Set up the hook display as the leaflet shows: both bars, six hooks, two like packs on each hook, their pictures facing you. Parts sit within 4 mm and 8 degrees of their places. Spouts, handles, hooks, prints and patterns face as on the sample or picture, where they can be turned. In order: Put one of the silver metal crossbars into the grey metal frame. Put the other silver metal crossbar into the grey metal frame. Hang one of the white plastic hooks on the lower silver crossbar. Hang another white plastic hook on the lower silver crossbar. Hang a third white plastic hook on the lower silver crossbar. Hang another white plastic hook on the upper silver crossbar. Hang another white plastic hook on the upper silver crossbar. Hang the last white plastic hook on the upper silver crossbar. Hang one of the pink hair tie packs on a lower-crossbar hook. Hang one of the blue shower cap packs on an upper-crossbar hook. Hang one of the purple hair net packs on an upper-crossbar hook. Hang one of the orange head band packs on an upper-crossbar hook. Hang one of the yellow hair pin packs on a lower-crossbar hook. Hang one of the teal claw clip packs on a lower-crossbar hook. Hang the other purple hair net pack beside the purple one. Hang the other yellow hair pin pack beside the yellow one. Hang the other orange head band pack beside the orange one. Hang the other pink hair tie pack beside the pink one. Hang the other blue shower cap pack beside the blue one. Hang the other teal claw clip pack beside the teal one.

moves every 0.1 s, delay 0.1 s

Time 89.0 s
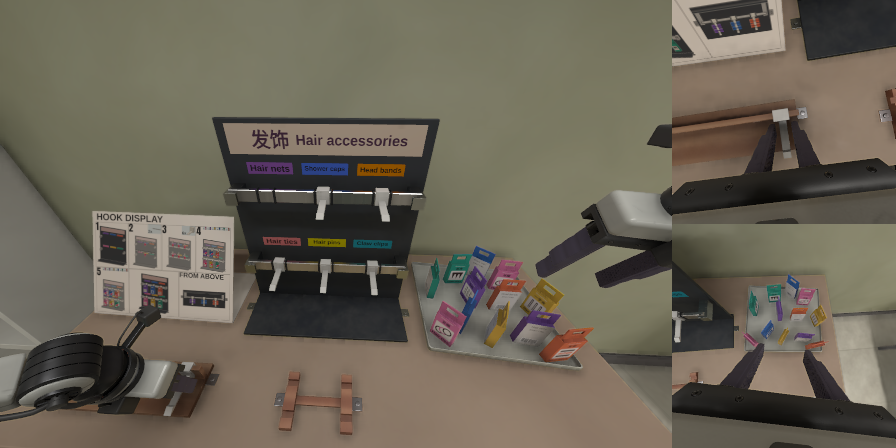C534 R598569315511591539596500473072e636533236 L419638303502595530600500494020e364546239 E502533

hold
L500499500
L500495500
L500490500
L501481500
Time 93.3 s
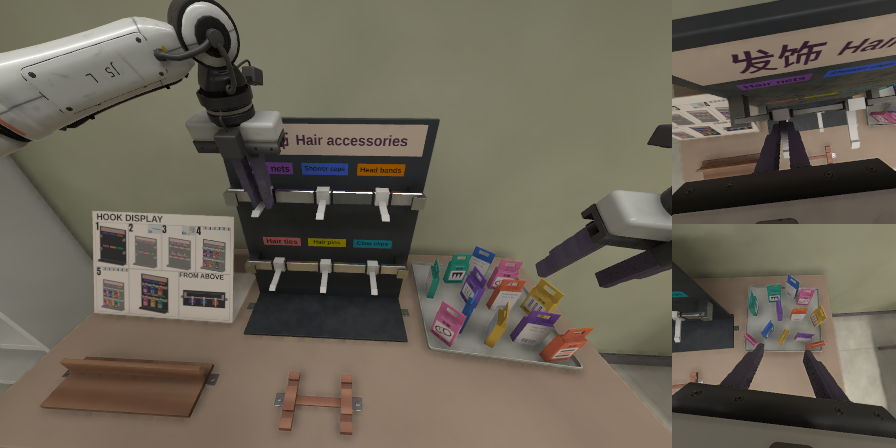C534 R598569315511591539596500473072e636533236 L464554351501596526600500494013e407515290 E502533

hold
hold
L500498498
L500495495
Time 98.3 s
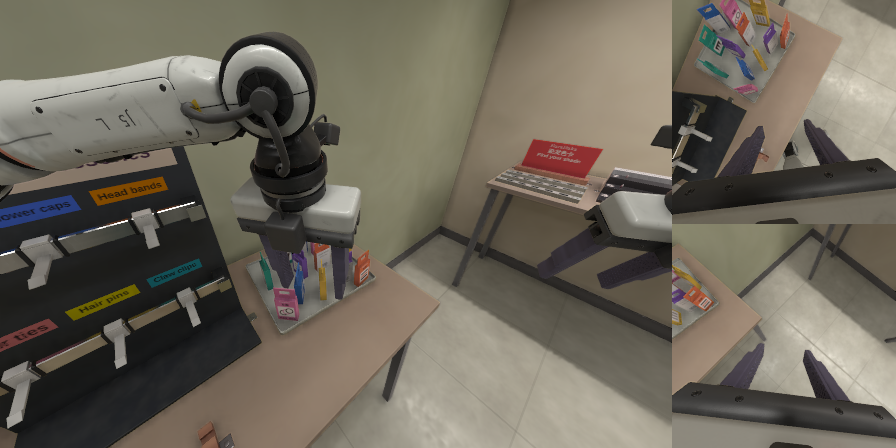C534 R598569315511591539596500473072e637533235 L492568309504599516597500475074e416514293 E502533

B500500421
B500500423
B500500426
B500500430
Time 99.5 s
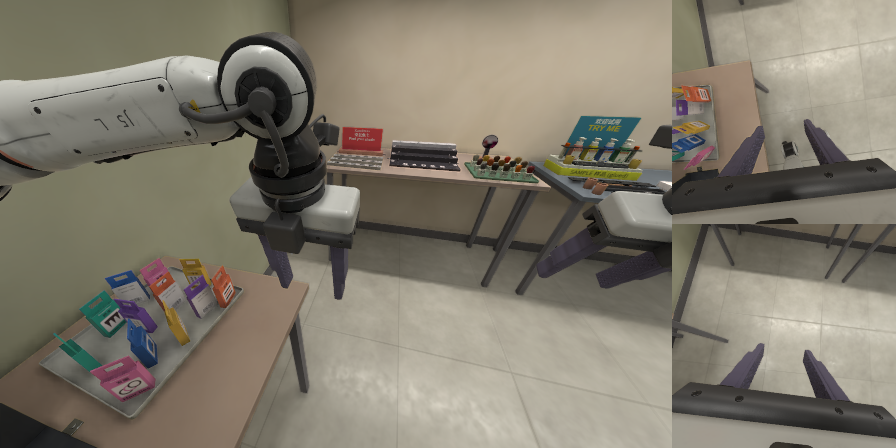C534 R598569315511591539596500473072e636533235 L492568309504599516597500475074e415514293 E502533

B500500480
B500500487
R499500501 L499500500 B500500494
B504500499
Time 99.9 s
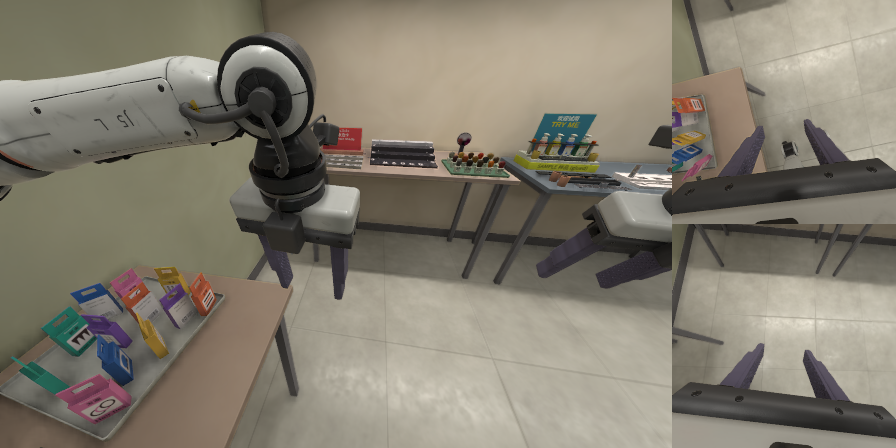C534 R598569315511591539596500473072e636533235 L492568309504599517597500475074e415514293 E502533

B514500500
B526500500
L500502503 B537500500
B547500500
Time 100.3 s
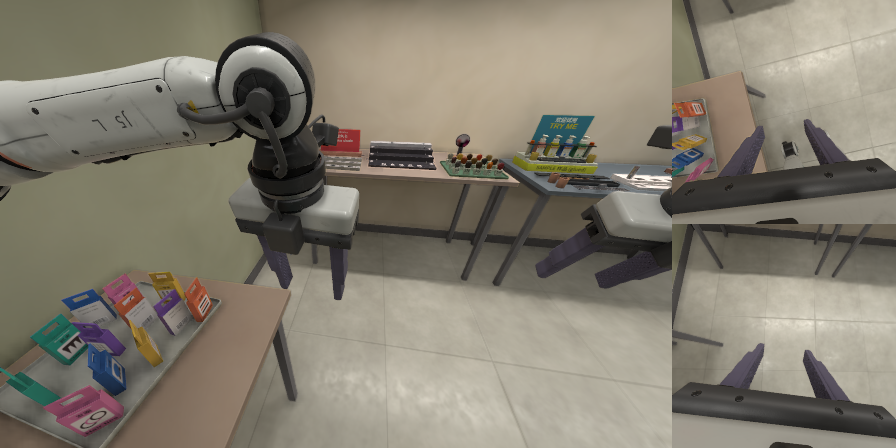C534 R598569316511591539596500473072e636533236 L492568309504598517597500475074e415514294 E502533

B555500500
B560500500
B562500500
B562500500
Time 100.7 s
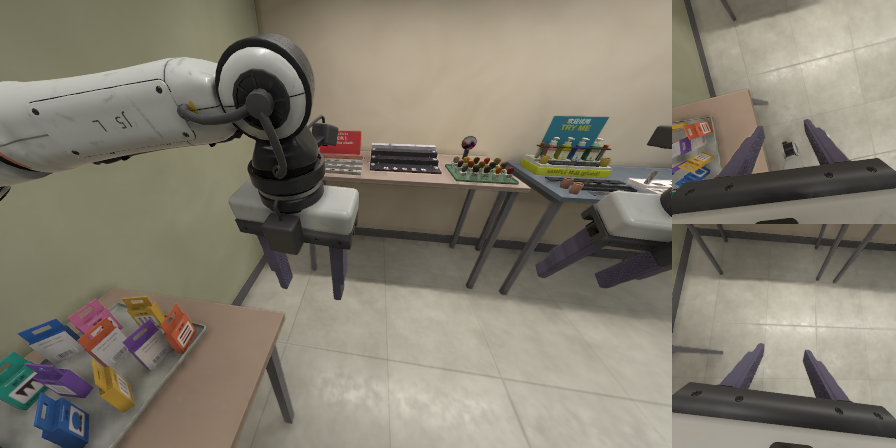C534 R598569315511591539596500473072e636533236 L492568309504599517597500475074e415514293 E502533

B560500500
B555500500
B548500500
B539500500
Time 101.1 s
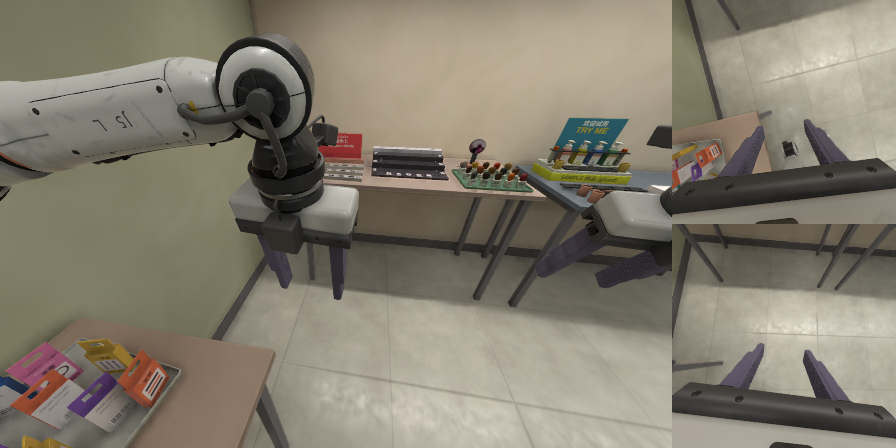C534 R598569315511591539596500473072e636533235 L492568309504599516597500475074e415514293 E502533

B528500500
B516500500
hold
B500500504
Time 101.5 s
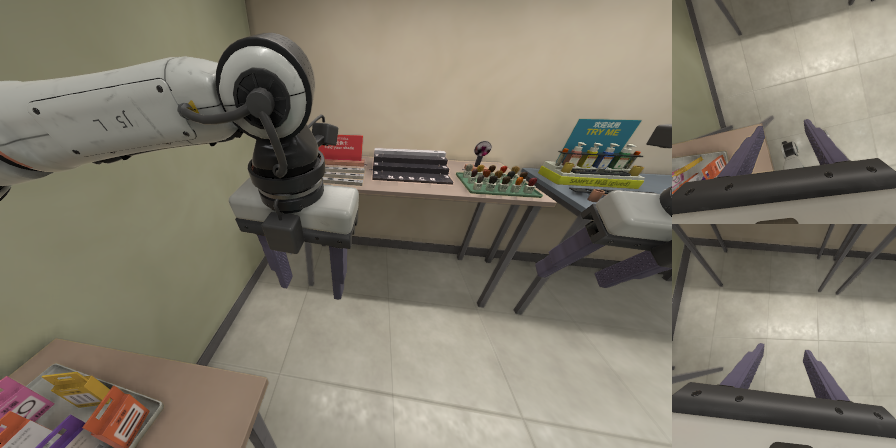C534 R598569315511592539596500473072e636533235 L492568309504599516597500475074e415514292 E502533

B499500510
B500500516
B500500521
B500500527
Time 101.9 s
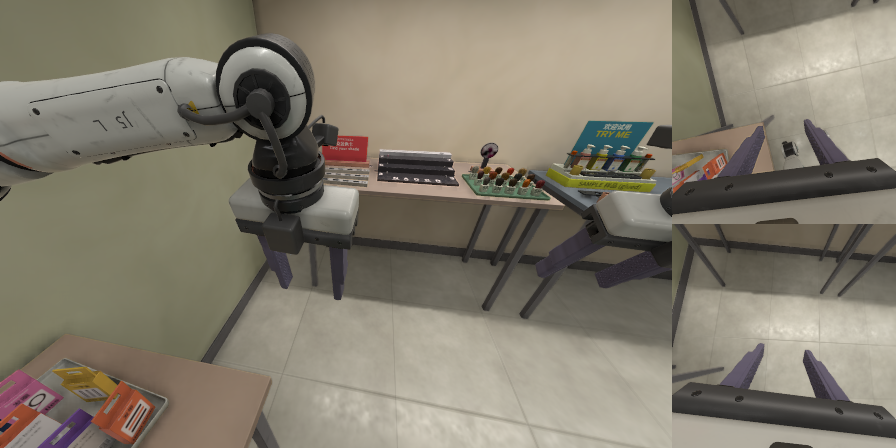C534 R598569315511591539596500473072e636533236 L492568309504599517597500475074e415514293 E502533

R499500500 B501500533
L499500500 B501500538
B500500543
B500500548
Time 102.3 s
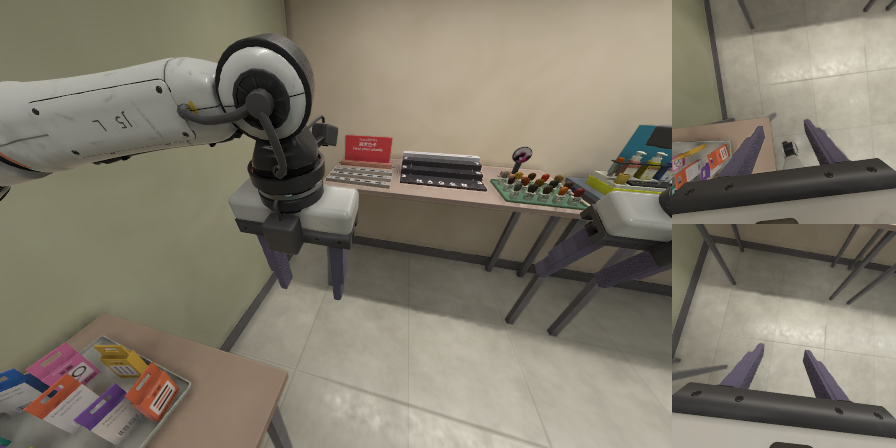C534 R597569316511591539596500473072e636533236 L492568309504599517597500475074e415514293 E502533

R500499500 B500500553
B500500557
B500500561
R499500500 B500500565
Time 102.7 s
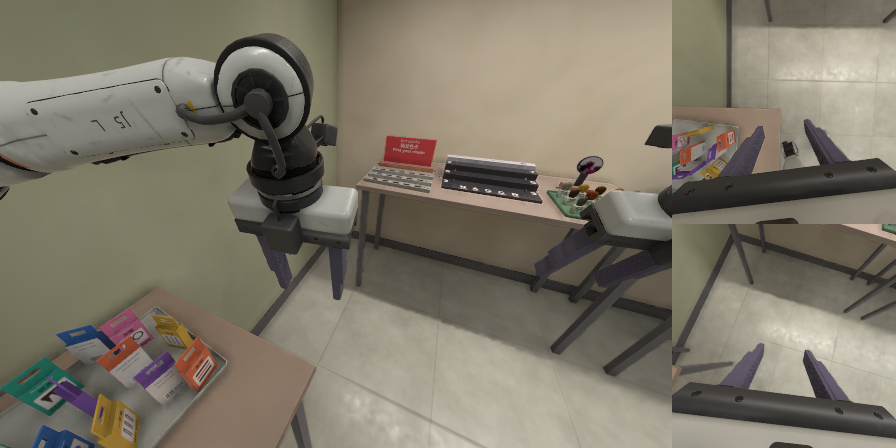C534 R598569316511591539596500473072e636533236 L492568309504599517597500475074e415514293 E502533

B500500569
L499500500 B500500572
B500500575
B500500577
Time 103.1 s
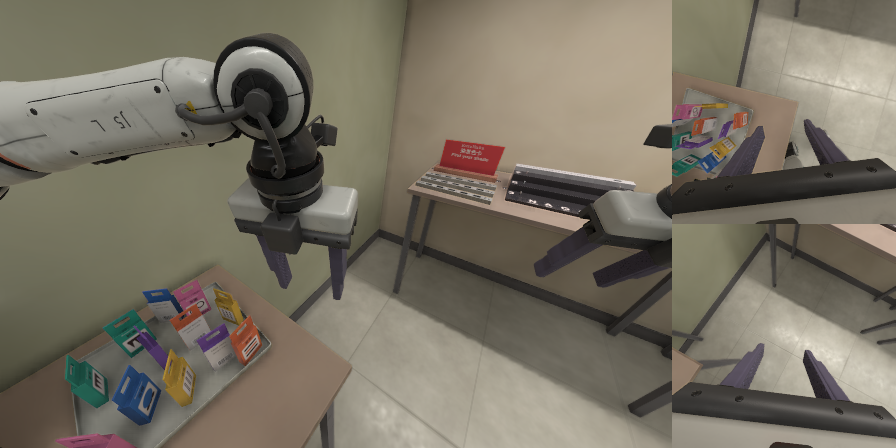C534 R597569316511591539596500473072e636533236 L491568309504599517597500475074e415514293 E502533

B500500579
B500500580
B500500582
B500500583
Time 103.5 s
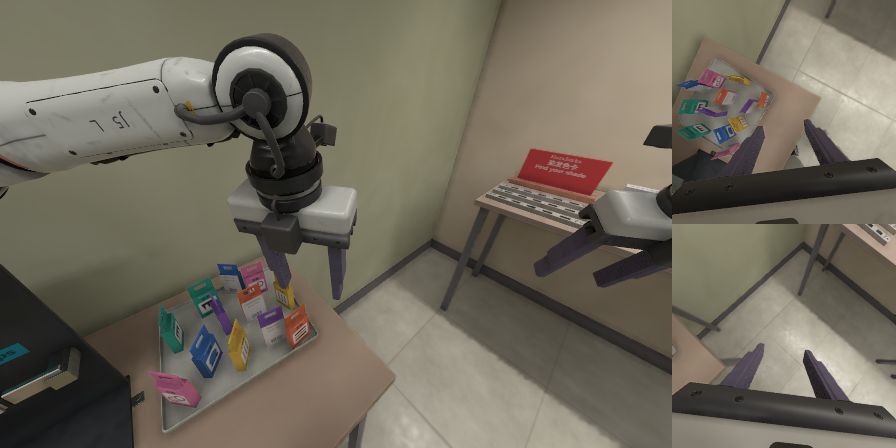C534 R597569316511591539596500473072e636533236 L491568309504599517597500475074e415514293 E502533

B500500583
B500500583
B500500583
B500500582
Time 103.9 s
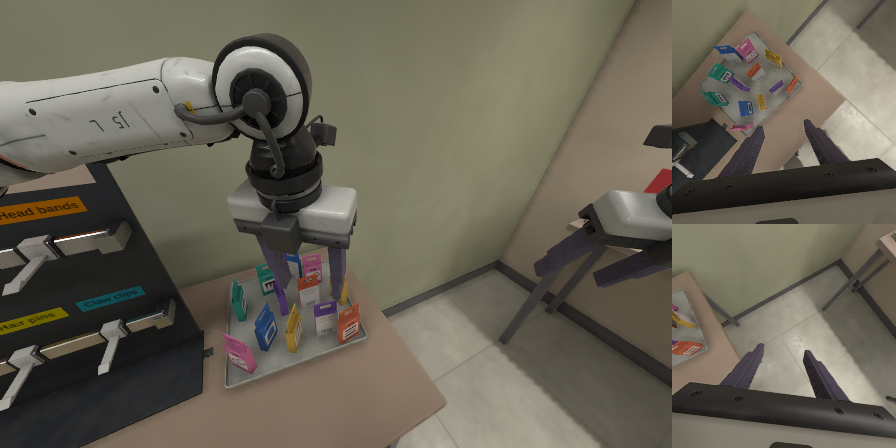C534 R597569316511591539596500473072e636533236 L491568309504599517597500475074e415514293 E502533

B500500580
B500500578
B500500576
B500500574
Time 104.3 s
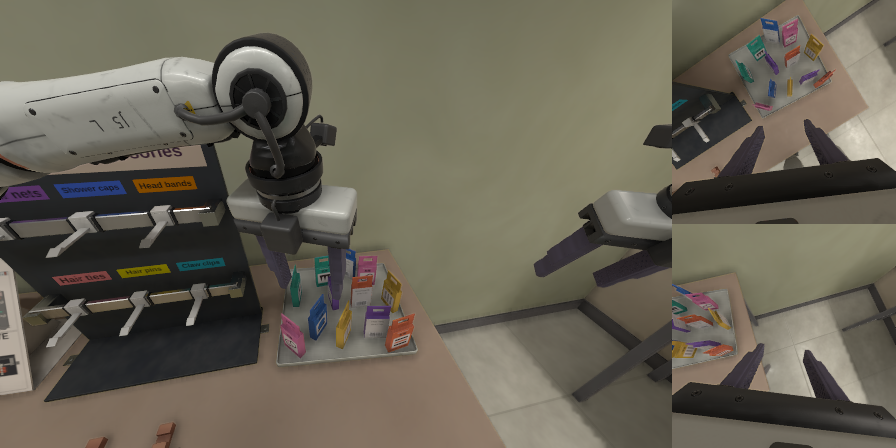C534 R597569316511591539596500473072e636533236 L491568309504599517597500475074e415514293 E502533

B500500571
B500500568
B500500564
B500500560
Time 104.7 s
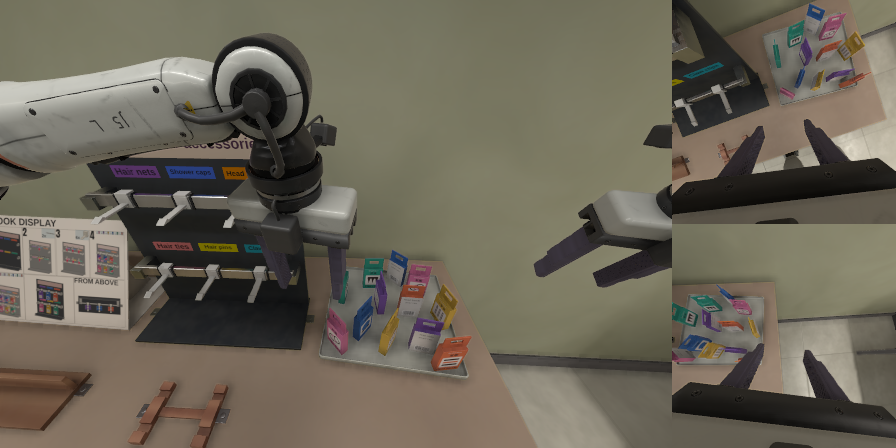C534 R597569316511591539596500473072e636533236 L491568309504599517597500475074e415514293 E502533

B500500556
B500500552
B500500547
L501500500 B500500541
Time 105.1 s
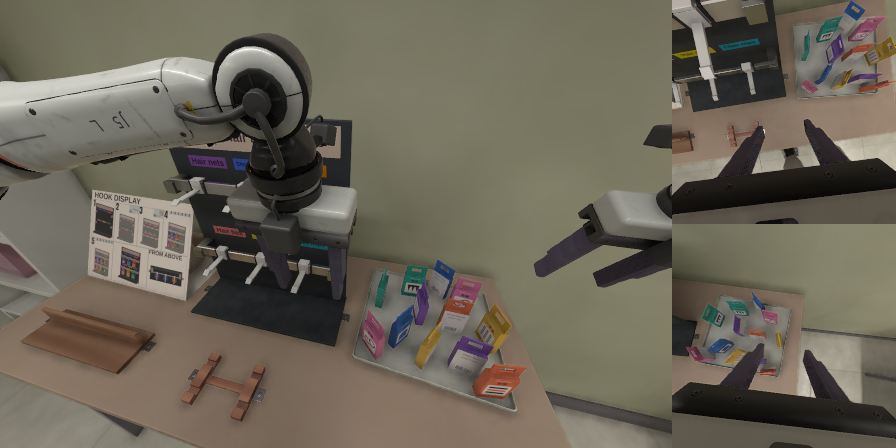C534 R597569316511591539596500473072e636533236 L491568309504599517597500475074e415515293 E502533

R501500499 B500500536
B500500531
B500500526
B500500520
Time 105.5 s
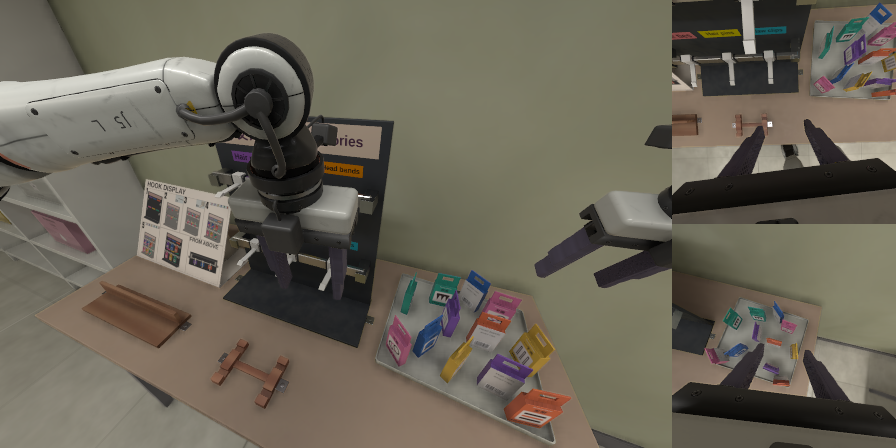C534 R598569316511591539596500473072e636533236 L492568309504599517597500475074e415514293 E502533

B500500514
R501500499 L501500500 B500500508
hold
hold
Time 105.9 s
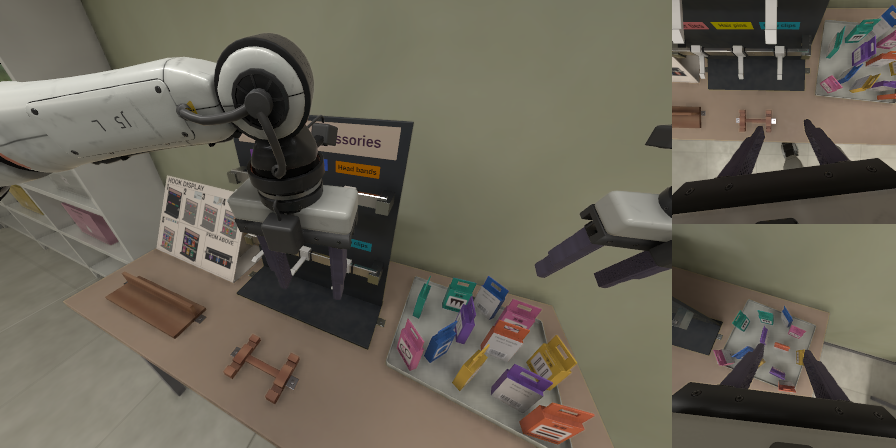C534 R598569315511591539596500473072e636533236 L492568309504599517597500475074e415514293 E502533

hold
hold
hold
E488503
E464509
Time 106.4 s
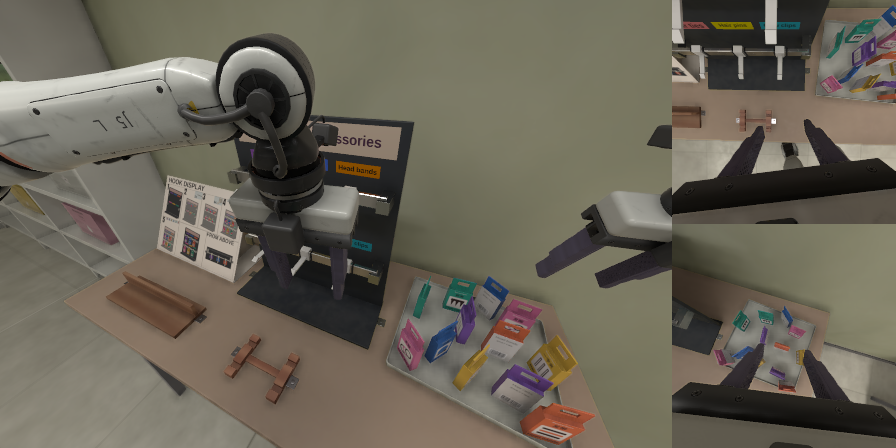C534 R597569316511591539596500474072e636533236 L492568309504599517597500475074e415514293 E502533

E438515
E426518
E435516
hold
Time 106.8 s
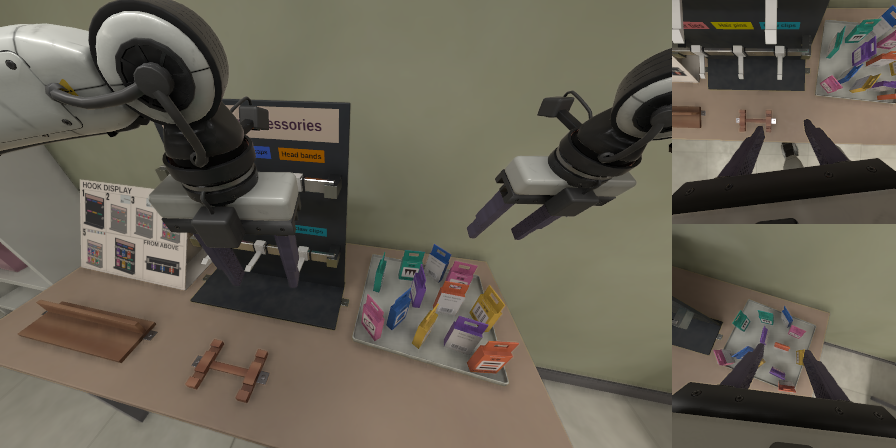C537 R573567337501591541600500498072e630532270 L472567305500599517600500500074e401513270 E488537

hold
hold
hold
hold
